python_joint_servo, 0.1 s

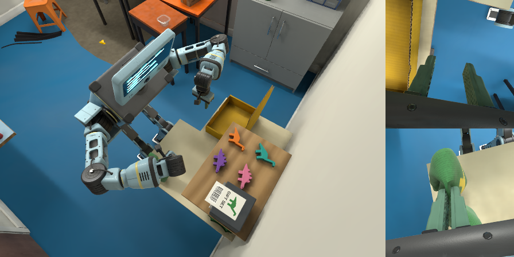R joints 150 38 -104 90 -42 114 -123, 446 -216 950, -59 0 -81, 0 100 0, 6. L joints 142 50 -85 126 -71 97 -12, 407 198 902, 0 0 -100, -100 0 0, 40. Torso joints 256. Base. Camera 801 -372 1936, -30 35 -89, 80 60 -3
right.servo_j([2.624, 0.656, -1.810, 1.564, -0.729, 1.984, -2.154])
right.gripper.move(0.006)
left.servo_j([2.483, 0.880, -1.486, 2.207, -1.243, 1.699, -0.213])
left.gripper.move(0.040)
torso.move(0.256)
base.move(0.000, 0.000, 0.000)

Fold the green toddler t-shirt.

right.gripper.move(0.005)
